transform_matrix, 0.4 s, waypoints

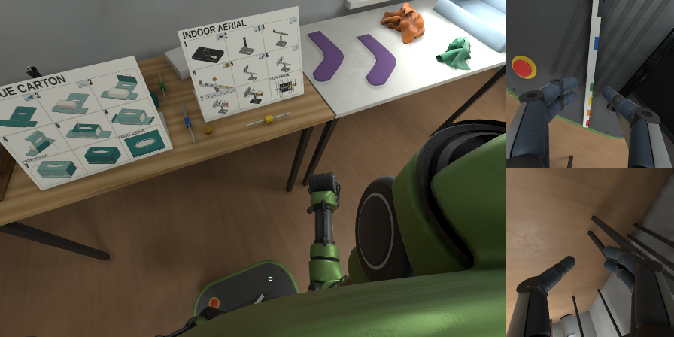R 344 -414 546, 41 -18 -89, 88 33 34, 42, tips 0 -30 145, 12 29 147, -12 29 147. L 26 83 326, 0 0 -100, -91 -42 0, 36, tips 0 27 145, 12 -26 147, -12 -26 146. Base. Camera 93 -24 1430, 47 -18 -86, -36 -93 0
right matrix: -0.235 0.880 0.413 0.344 0.926 0.332 -0.179 -0.414 -0.295 0.341 -0.893 0.546; gripper: 0.042; thumb: 0.000 -0.030 0.145; index: 0.012 0.029 0.147; middle: -0.012 0.029 0.147
left matrix: 0.425 -0.905 0.004 0.026 -0.905 -0.425 0.003 0.083 -0.001 -0.005 -1.000 0.326; gripper: 0.036; thumb: 0.000 0.027 0.145; index: 0.012 -0.026 0.147; middle: -0.012 -0.026 0.146
base: 0.000 0.000 0.000

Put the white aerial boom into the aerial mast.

right matrix: -0.236 0.879 0.414 0.344 0.926 0.332 -0.179 -0.414 -0.295 0.341 -0.893 0.545
left matrix: 0.425 -0.905 0.000 0.027 -0.905 -0.425 -0.005 0.079 0.004 0.002 -1.000 0.297
